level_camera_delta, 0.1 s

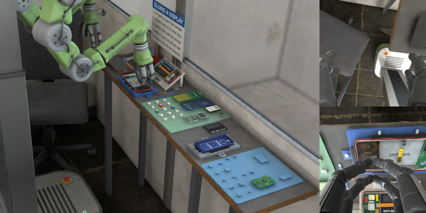R -16 913 1829, 16 98 8, -46 1 89, 2, tips 18 -8 147, 18 9 148, -18 5 146, -18 -5 146. L -293 883 2172, 0 100 0, 57 0 -82, 126, tips 18 74 147, 18 -74 147, -18 -74 147, -18 74 147. Base. Camera 961, 2 49 87, 100 -5 0

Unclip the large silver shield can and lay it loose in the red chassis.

R480501513500500500498t500512494i500485493m500489495r500511495 L500500500 B500500500
